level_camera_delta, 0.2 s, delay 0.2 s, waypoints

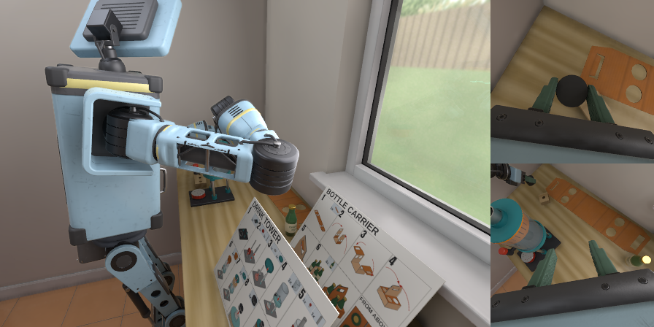R -17 315 892, 21 76 61, 94 1 -34, 54. L -30 543 1396, 51 81 28, 47 1 -88, 47. Base. Camera 641, -1 40 92, 100 1 0

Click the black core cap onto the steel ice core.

R500501500501499500500 L472366444500543500490 B501500500
